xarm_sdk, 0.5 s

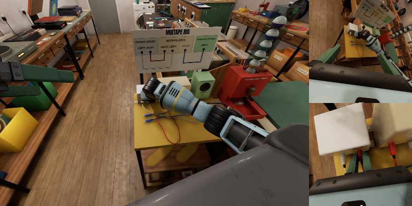R 675 -207 869, 51 -13 -85, -23 -97 1, 14. L 404 98 1250, 53 -64 -56, -48 -77 41, 110. Base. Camera 134 -28 1403, 67 -25 -70, -35 -94 0
right.set_servo_cartesian([675.2, -206.8, 868.9, 179.6, -31.6, -13.4])
right.set_gripper_position(105)
left.set_servo_cartesian([403.9, 97.7, 1250.3, 143.5, -45.8, -4.2])
left.set_gripper_position(850)
base.move(0.0, 0.0, 0.0)

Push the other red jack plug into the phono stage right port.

right.set_servo_cartesian([678.5, -206.9, 865.9, 179.6, -31.4, -13.4])
right.set_gripper_position(0)
left.set_servo_cartesian([408.2, 97.1, 1248.7, 143.5, -45.6, -4.2])
base.move(0.8, -0.2, 0.0)
